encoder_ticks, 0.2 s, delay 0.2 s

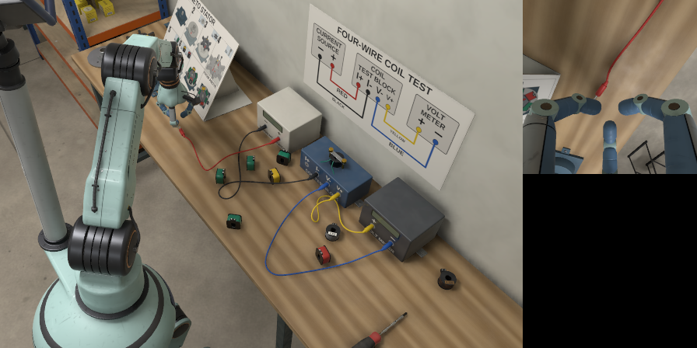R joints -48 41 82 -8 52 -121, 375 435 86, 0 0 -100, -99 11 0, 25, tips 0 -21 133, 18 10 133, -18 10 133. Torso joints 265. Base. Camera -86 -629 1173, 38 51 -77, 80 -60 0
1502,2509,2979,1956,2641,670,25,0,-21,133,18,10,133,-18,10,133,265,0,0,2048

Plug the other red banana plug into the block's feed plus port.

1490,2519,2977,1951,2632,613,25,0,-21,133,17,11,133,-18,10,133,265,0,0,2048
